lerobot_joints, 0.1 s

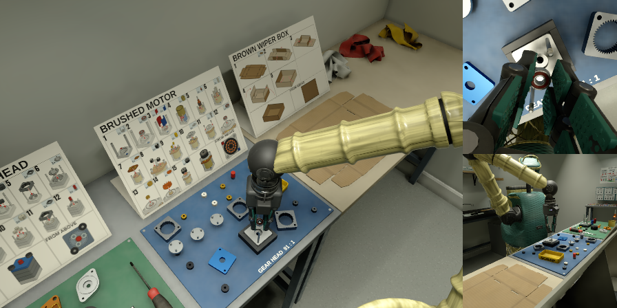R joints 160 29 35 127 -42 -59 81, 533 -126 99, 0 0 -100, -45 -89 0, 19. Torso joints 448. Camera 113 147 890, 61 -28 -74, -40 -92 1
{"j1.pos": 159.6, "j2.pos": 28.7, "j3.pos": 34.7, "j4.pos": 127.1, "j5.pos": -41.9, "j6.pos": -58.5, "j7.pos": 80.5, "grip.pos": 17, "t1.pos": 447.8}

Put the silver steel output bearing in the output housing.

{"j1.pos": 158.3, "j2.pos": 28.2, "j3.pos": 33.7, "j4.pos": 128.3, "j5.pos": -43.7, "j6.pos": -55.8, "j7.pos": 81.6, "grip.pos": 12, "t1.pos": 448.2}
